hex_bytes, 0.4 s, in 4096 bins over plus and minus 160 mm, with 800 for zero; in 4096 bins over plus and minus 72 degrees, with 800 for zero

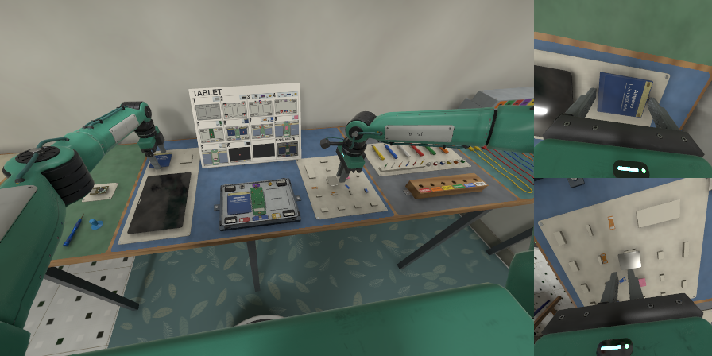R 270 531 493, 0 100 0, -8 0 100, 18. L -449 561 627, 0 100 0, -14 0 99, 96. Base. Camera 574, 0 74 67, 100 0 0

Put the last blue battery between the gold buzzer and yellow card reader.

800800800800800800D618017F97C1800800800341800800800
